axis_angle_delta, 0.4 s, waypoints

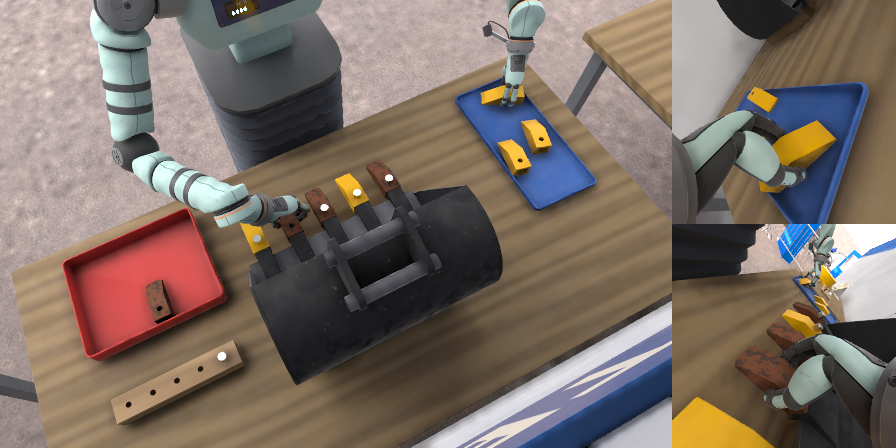R 384 -120 65, 0 0 -100, 0 100 0, 37, tips 12 15 104, 20 65 105, 5 65 105. L 293 525 23, -1 0 -100, -88 48 0, 35, tips 13 -14 105, 18 -61 106, 4 -62 106. Base. Camera 895 -206 1051, -41 16 -90, 44 90 -4

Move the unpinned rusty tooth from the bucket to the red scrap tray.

right position: 0.0 0.1 -0.1; rotation: -0.38 -0.85 -0.36 0.1; gripper: 2.0; thumb: 0.1 1.1 -0.2; index: -0.1 -0.6 -0.1; middle: 0.0 -0.5 -0.1
left position: 0.0 -0.1 2.5; rotation: 0.81 -0.41 -0.42 0.2; gripper: 1.8; thumb: 0.2 -2.2 -0.5; index: 0.0 1.4 -0.4; middle: 0.0 1.1 -0.2
base: 0.0 0.0 0.0
